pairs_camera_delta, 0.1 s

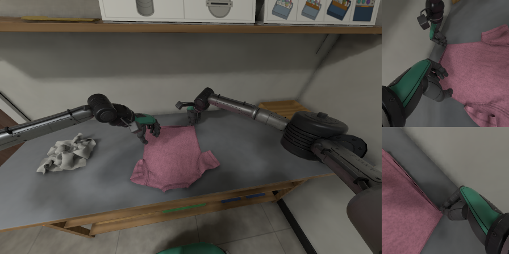R 6 -20 693, 0 79 62, -34 -58 74, 0, tips 12 44 124, 22 46 124, 5 54 126, -13 47 122, -28 48 109. L -164 44 522, -3 74 68, -59 54 -61, 36, tips 15 -22 124, 21 -72 125, 4 -72 125, -13 -72 122, -27 -75 109. Base. Head -9 34. Camera 1281, 2 -73 -68

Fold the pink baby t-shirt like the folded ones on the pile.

R: position x=+0 y=-1 z=+0 thumb thumb_x=+7 thumb_y=+34 thumb_z=-20 index index_x=-3 index_y=-18 index_z=-9 middle middle_x=+0 middle_y=-13 middle_z=-6 ring ring_x=+0 ring_y=+0 ring_z=+0 little little_x=+0 little_y=+1 little_z=+0 | L: position x=+35 y=+16 z=-16 rotation rx=-0.2 ry=+5.5 rz=+5.1 grip=+1 thumb thumb_x=+0 thumb_y=+1 thumb_z=+0 index index_x=+0 index_y=+0 index_z=+0 middle middle_x=+0 middle_y=+0 middle_z=+0 ring ring_x=+0 ring_y=+0 ring_z=+0 little little_x=+0 little_y=+0 little_z=+0 | base forward=+0 left=+0 turn_left=+0.0 | head pan=-0.1 tilt=+0.0
